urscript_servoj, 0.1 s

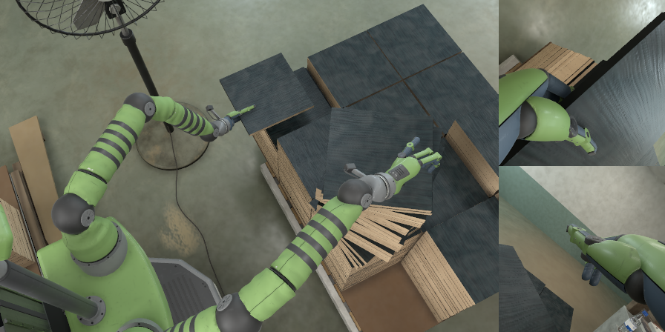R joints -4 47 22 51 109 -33 -148, 932 -161 1216, 48 -9 -87, 88 13 47, 0, tips 73 112 91, 22 79 122, 5 84 130. L joints 42 76 9 76 -2 -33 122, 768 559 615, 99 9 -6, 9 -37 93, 14, tips 16 -34 148, 23 -66 145, 6 -60 145. Torso joints 449. Camera 410 -478 2505, 11 39 -91, 90 -44 -8
servoj([-0.0635, 0.8209, 0.3917, 0.8866, 1.8998, -0.5818, -2.5889]) # right
rq_move(255) # right
set_thumb([0.073, 0.112, 0.091]) # right
set_index([0.022, 0.079, 0.122]) # right
set_middle([0.005, 0.084, 0.130]) # right
servoj([0.7243, 1.3296, 0.1581, 1.3219, -0.0348, -0.5823, 2.1303]) # left
rq_move(225) # left
set_thumb([0.016, -0.034, 0.148]) # left
set_index([0.023, -0.066, 0.145]) # left
set_middle([0.006, -0.060, 0.145]) # left
set_torso([0.449])

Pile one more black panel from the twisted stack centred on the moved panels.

servoj([-0.0630, 0.8196, 0.3911, 0.8891, 1.8992, -0.5808, -2.5872]) # right
set_index([0.022, 0.079, 0.121]) # right
servoj([0.7522, 1.4934, 0.1865, 1.1624, -0.1126, -0.5854, 2.1543]) # left
rq_move(255) # left
set_thumb([0.014, -0.057, 0.144]) # left
set_index([0.021, -0.044, 0.137]) # left
set_middle([0.006, -0.045, 0.139]) # left
